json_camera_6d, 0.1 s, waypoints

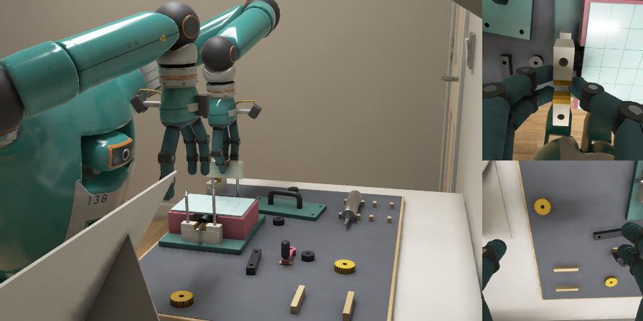R -90 26 928, 3 96 27, 29 -26 92, 110, tips 0 -64 146, 12 63 147, -12 63 147. L -34 8 1249, 4 95 30, -30 30 -91, 10, tips 0 14 145, 12 -14 146, -12 -13 146. Base. Camera 1285, -2 -96 -27
{"right": {"position": [-0.090, 0.026, 0.928], "rotation": [-0.957, -0.050, 0.287, 0.289, -0.265, 0.920], "gripper": 0.110, "thumb": [0.000, -0.064, 0.146], "index": [0.012, 0.063, 0.147], "middle": [-0.012, 0.063, 0.147]}, "left": {"position": [-0.034, 0.008, 1.249], "rotation": [0.953, 0.049, -0.299, -0.300, 0.298, -0.906], "gripper": 0.010, "thumb": [0.000, 0.014, 0.145], "index": [0.012, -0.014, 0.146], "middle": [-0.012, -0.013, 0.146]}, "base": [0.000, 0.000, 0.000]}

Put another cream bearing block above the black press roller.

{"right": {"position": [-0.090, 0.026, 0.929], "rotation": [-0.955, -0.054, 0.293, 0.296, -0.272, 0.916], "gripper": 0.111, "thumb": [0.000, -0.065, 0.145], "index": [0.012, 0.063, 0.147], "middle": [-0.012, 0.063, 0.146]}, "left": {"position": [-0.035, 0.009, 1.249], "rotation": [0.955, 0.057, -0.293, -0.296, 0.296, -0.908], "gripper": 0.000, "thumb": [0.000, -0.006, 0.135], "index": [0.012, 0.002, 0.140], "middle": [-0.012, 0.003, 0.140]}, "base": [0.000, 0.000, 0.000]}
